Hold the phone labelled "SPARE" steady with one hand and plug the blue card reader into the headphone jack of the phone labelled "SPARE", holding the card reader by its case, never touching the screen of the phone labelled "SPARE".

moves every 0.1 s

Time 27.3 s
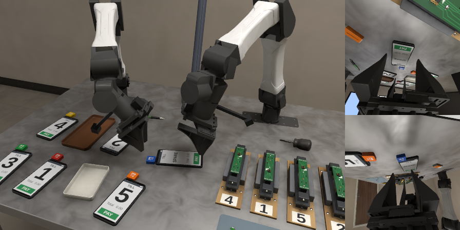C530 R479616415567574493516495599042 L521615415461592503490499400075

R484461502 L518461497
R488470502 L514471498
R492479501 L507481498
R496486499 L503488499
hold
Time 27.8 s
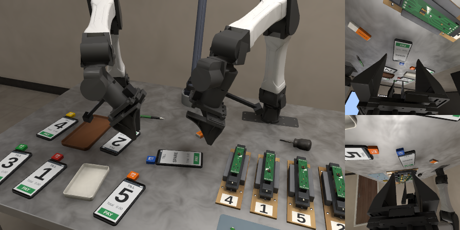C530 R475609416567574494516494598042 L526608415462592503490499400075

hold
hold
hold
hold
hold
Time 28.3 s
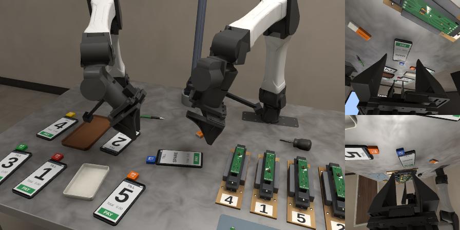C530 R475609416567574494516494598042 L526608415462592503490499400075

hold
